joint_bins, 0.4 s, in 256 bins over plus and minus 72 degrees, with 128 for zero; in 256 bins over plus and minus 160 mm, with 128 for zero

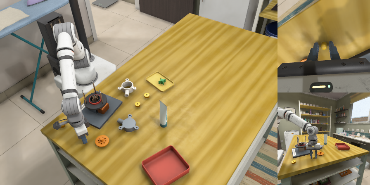R joints 41 31 87 0 61 -108, 504 -383 14, 1 0 -100, -92 38 -1, 27. Torso joints 459. Camera 1236 -738 1025, -49 52 -70, 77 63 -7

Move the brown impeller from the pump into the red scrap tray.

128 121 119 128 144 140 124 128
